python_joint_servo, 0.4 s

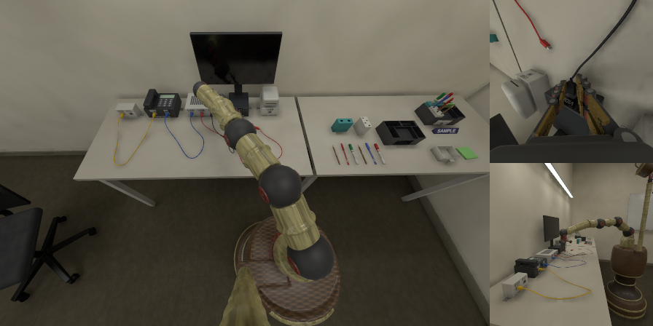R joints -28 57 29 23 -39 84 34, 801 215 50, 16 -62 -77, 1 78 -63, 21. Torso joints 79. Base. Camera 42 193 802, 48 -2 -88, -3 -100 0
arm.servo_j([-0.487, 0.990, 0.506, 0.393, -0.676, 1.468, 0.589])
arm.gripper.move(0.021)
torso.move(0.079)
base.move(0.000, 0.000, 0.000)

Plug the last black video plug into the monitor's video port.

arm.servo_j([-0.478, 1.082, 0.426, 0.340, -0.679, 1.486, 0.555])
arm.gripper.move(0.000)
